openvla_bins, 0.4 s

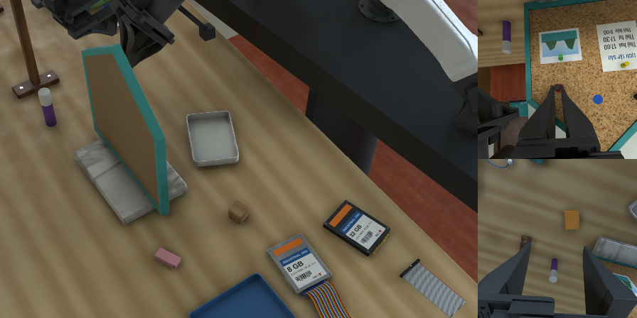R -254 -256 1367, -3 58 81, 71 58 -39, 75. L -185 -161 1255, -69 71 15, 56 66 -50, 9. Camera 1083, 4 -63 -77

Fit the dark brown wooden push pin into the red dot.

128 128 128 128 128 128 255 118 136 121 129 127 125 24
